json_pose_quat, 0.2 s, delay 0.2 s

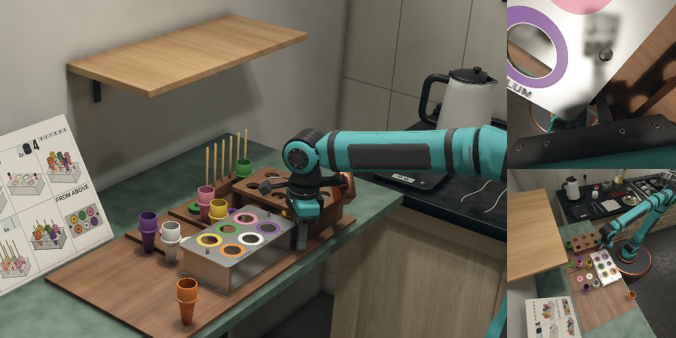R 469 207 918, 0 0 -100, 92 -39 0, 17. Camera -778 1282 1885, 72 -54 -43, -58 -81 4
{"arm": {"position": [0.469, 0.207, 0.918], "rotation": [0.000, -0.834, -0.552, -0.002], "gripper": 0.017}}

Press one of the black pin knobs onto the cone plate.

{"arm": {"position": [0.469, 0.207, 0.968], "gripper": 0.008}}
